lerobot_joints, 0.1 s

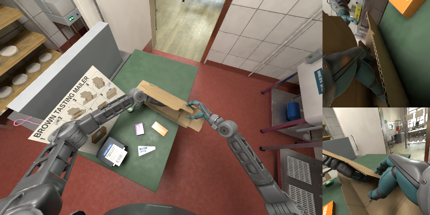R joints -5 43 -18 115 70 -28 21, 482 -138 960, 9 78 -61, 98 5 21, 59, tips 15 9 124, 21 82 125, 4 85 125, -12 85 121. L joints 46 32 -66 82 86 -41 -89, 575 32 874, 51 -19 -84, 30 95 -3, 96, tips 14 13 123, 21 -106 124, 4 -106 126, -13 -107 122. Torso joints 426. Base. Head 5 66. Camera 220 5 1567, 41 3 -91, 8 -100 0
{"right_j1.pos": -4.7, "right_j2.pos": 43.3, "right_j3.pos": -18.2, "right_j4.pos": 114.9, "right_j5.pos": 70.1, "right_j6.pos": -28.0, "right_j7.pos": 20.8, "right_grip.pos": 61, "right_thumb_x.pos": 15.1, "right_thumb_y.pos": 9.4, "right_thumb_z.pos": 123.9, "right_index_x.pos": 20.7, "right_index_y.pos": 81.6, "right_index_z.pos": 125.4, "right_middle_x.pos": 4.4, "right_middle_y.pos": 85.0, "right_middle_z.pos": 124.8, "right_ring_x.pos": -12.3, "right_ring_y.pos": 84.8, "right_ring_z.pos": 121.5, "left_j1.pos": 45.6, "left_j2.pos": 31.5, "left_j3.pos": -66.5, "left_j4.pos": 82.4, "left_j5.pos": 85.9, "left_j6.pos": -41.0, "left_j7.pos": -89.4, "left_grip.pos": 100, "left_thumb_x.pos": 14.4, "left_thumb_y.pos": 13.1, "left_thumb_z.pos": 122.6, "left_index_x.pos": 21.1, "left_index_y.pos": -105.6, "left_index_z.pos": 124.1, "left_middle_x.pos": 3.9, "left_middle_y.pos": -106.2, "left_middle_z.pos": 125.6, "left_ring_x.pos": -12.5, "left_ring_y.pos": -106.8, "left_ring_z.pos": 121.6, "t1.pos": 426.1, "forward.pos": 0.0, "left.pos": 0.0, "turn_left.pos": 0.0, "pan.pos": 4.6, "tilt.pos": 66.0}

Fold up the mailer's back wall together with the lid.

{"right_j1.pos": -1.6, "right_j2.pos": 42.9, "right_j3.pos": -17.5, "right_j4.pos": 112.5, "right_j5.pos": 73.4, "right_j6.pos": -31.4, "right_j7.pos": 24.7, "right_grip.pos": 50, "right_thumb_x.pos": 15.1, "right_thumb_y.pos": 15.4, "right_thumb_z.pos": 123.9, "right_index_x.pos": 20.7, "right_index_y.pos": 80.6, "right_index_z.pos": 125.4, "right_middle_x.pos": 4.4, "right_middle_y.pos": 74.0, "right_middle_z.pos": 124.8, "right_ring_x.pos": -12.3, "right_ring_y.pos": 79.8, "right_ring_z.pos": 121.5, "left_j1.pos": 45.0, "left_j2.pos": 31.1, "left_j3.pos": -66.4, "left_j4.pos": 81.3, "left_j5.pos": 86.8, "left_j6.pos": -40.8, "left_j7.pos": -90.5, "left_grip.pos": 93, "left_thumb_x.pos": 25.4, "left_thumb_y.pos": 3.0, "left_thumb_z.pos": 124.6, "left_index_x.pos": 22.1, "left_index_y.pos": -106.6, "left_index_z.pos": 123.1, "left_middle_x.pos": 4.1, "left_middle_y.pos": -106.1, "left_middle_z.pos": 125.8, "left_ring_x.pos": -12.6, "left_ring_y.pos": -106.9, "left_ring_z.pos": 121.5, "t1.pos": 425.5, "forward.pos": 0.0, "left.pos": 0.1, "turn_left.pos": 0.0, "pan.pos": 4.6, "tilt.pos": 66.0}
